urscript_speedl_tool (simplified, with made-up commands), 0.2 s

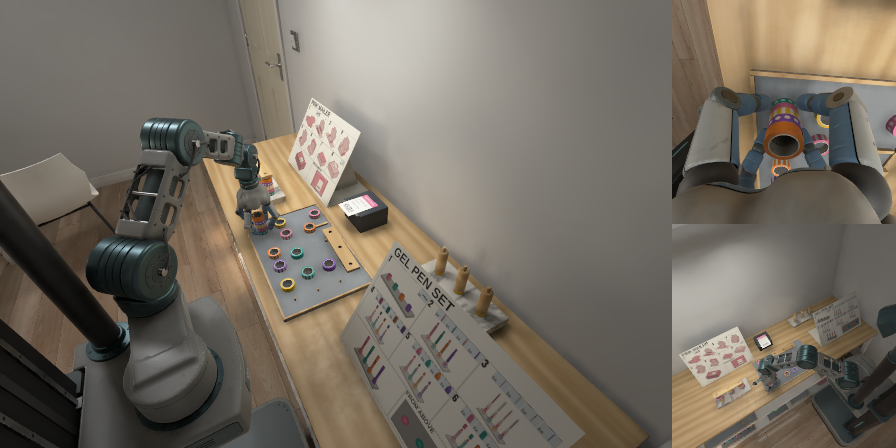R -297 715 884, 0 100 0, 97 0 -26, 53, tips 0 -36 157, 36 0 157, 0 36 157, -36 0 157. Base. Camera 757, -3 64 77, 100 5 0

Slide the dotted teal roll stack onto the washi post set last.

speedl(in_tool([0.000, 0.000, 0.006, 0.00, 0.00, 0.00]), a=5)
rq_move(169)
set_thumb([0.000, 0.000, 0.000])
set_index([0.000, 0.000, 0.000])
set_middle([0.000, 0.000, 0.000])
set_ring([0.000, 0.000, 0.000])
set_base([0.000, 0.000, 0.00])
